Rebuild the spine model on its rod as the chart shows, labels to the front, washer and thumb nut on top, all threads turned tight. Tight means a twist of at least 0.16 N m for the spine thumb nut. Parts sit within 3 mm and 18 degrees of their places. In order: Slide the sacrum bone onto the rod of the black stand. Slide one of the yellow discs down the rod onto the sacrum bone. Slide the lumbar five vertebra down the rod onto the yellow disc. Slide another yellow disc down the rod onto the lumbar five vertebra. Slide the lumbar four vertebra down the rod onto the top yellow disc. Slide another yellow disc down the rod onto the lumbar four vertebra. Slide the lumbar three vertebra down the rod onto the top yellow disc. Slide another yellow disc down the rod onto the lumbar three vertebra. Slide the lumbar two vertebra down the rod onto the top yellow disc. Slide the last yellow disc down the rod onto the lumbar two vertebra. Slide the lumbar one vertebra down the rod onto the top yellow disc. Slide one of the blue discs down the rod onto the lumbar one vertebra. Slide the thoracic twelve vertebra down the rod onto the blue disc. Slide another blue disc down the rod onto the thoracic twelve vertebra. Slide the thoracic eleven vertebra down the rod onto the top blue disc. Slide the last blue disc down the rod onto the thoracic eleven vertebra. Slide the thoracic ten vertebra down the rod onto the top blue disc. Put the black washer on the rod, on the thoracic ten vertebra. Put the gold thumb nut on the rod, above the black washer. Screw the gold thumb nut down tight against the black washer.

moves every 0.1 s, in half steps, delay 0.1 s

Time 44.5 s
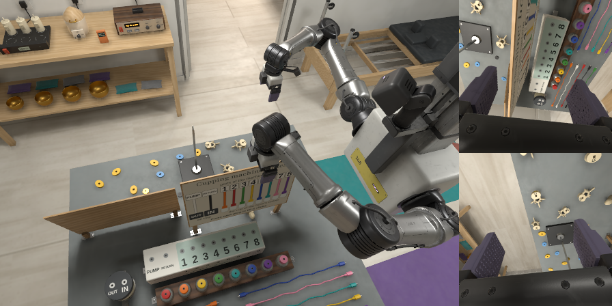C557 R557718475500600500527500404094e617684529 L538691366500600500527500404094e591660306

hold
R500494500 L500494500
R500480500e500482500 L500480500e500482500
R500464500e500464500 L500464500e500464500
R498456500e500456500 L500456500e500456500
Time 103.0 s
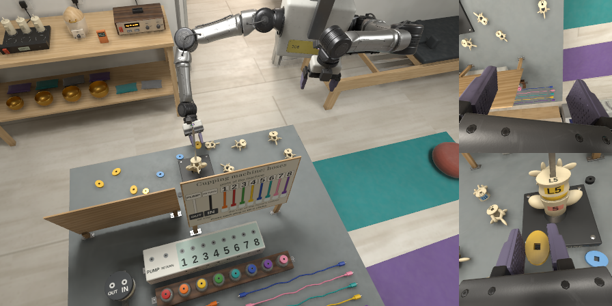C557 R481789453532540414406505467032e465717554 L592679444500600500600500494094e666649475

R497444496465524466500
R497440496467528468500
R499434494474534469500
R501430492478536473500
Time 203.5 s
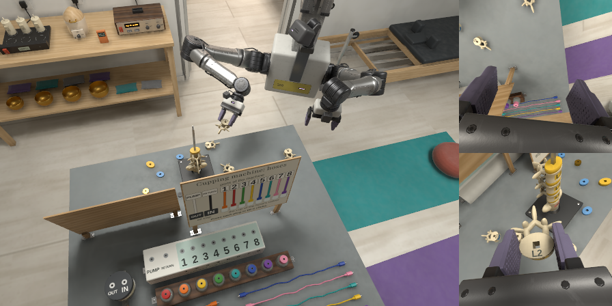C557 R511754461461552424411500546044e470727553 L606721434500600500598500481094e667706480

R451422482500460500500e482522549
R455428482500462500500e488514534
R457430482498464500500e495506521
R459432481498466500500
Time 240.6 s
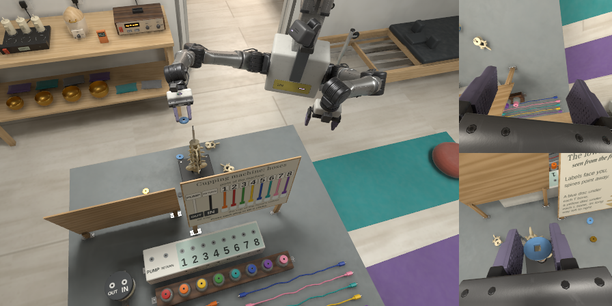C557 R473717431521552417403500476037e473729542 L606721434500600500598500481094e666706480

R530500482
R515502492
hold
R500500500
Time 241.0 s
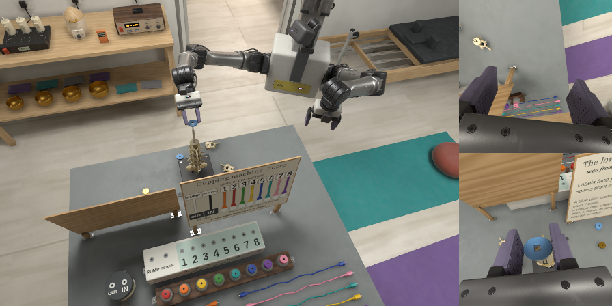C557 R481716427522552417403500474037e475728539 L606721434500600500598500481094e666706480

hold
R500502500
R500510500500498500500
R498516500
R498518500
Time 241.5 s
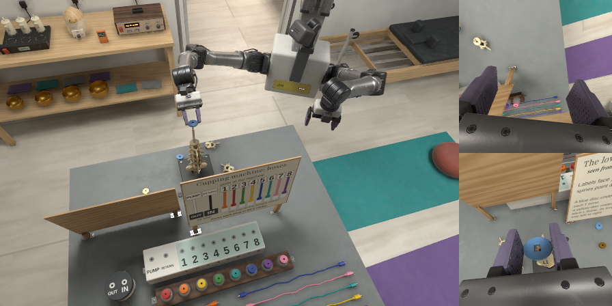C557 R481717427523552417404500473037e475728539 L606721434500600500598500481094e666706480

R498518500
R500516498
R500510500
R500504500
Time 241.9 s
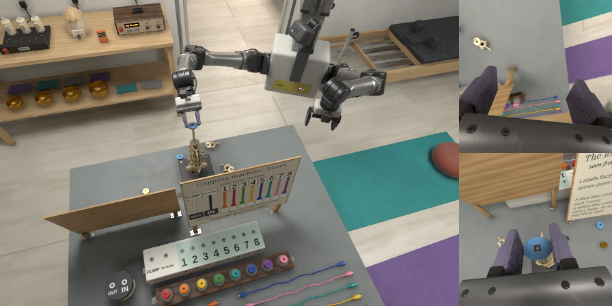C557 R481720427523551417404500473037e474730540 L606721434500600500598500481094e666706480

hold
R500500500
hold
R500502500
R500512500
R500526500
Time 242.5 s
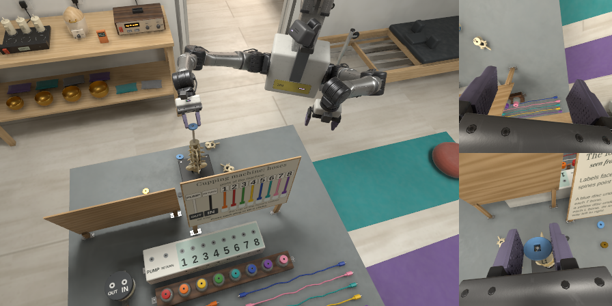C557 R481721427523552417404500473037e474730540 L606721434500600500598500481094e666706480

R500540500
R500552500
R500566500
R500576500e485528520
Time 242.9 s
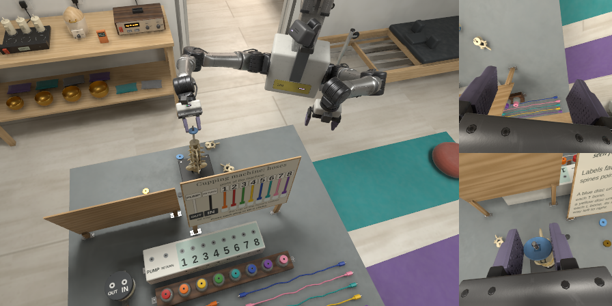C557 R481729427523551417404500473037e471734542 L606721434500600500598500481094e666706480

R500570500e488522516
R500552500
R500534500
R500522500
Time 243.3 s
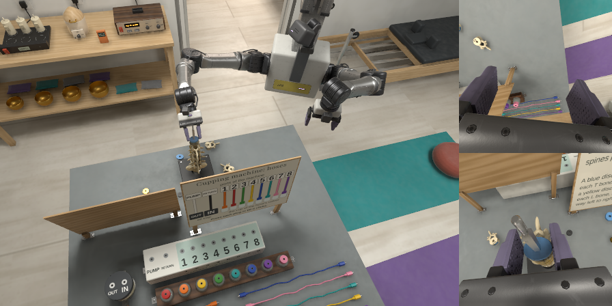C557 R481744427523551417404500473037e469739545 L606721434500600500598500481094e666706480

hold
hold
hold
R500500500500500500522
hold
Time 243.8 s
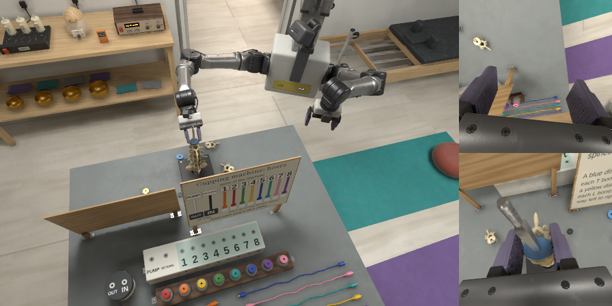C557 R481747427523551417404500473037e468741545 L606721434500600500598500481094e666706480

hold
hold
hold
hold
hold
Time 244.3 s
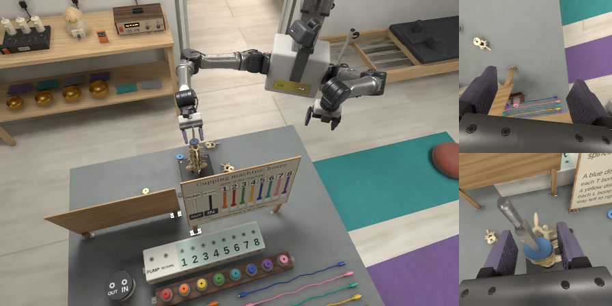C557 R481747427523551417404500473059e468741545 L606721434500600500598500481094e666706480

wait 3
R497498506
R495494519
R491494536
R491498552500498500500
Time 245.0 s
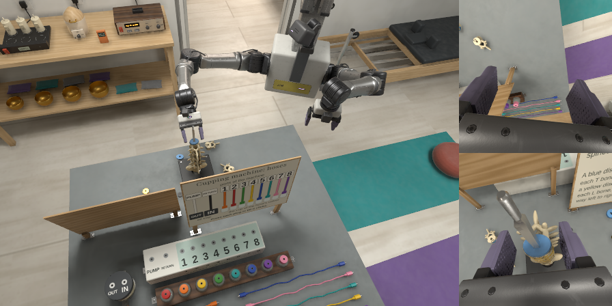C557 R480746429523552417404500473059e467741547 L606721434500600500598500481094e666706480

R492508558500492500500
R497520553502482502500
R502532544506468501500
R505540540506458503500
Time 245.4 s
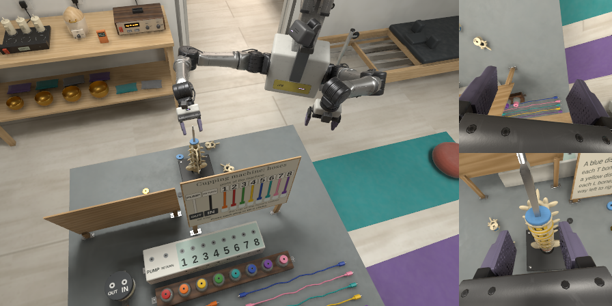C557 R478748441528552419406499467059e464745557 L606721434500600500598500481094e666706480

R507548539506450503500
R511552537506448503500
R513554533506448503500
R514556530505446505500e504510481
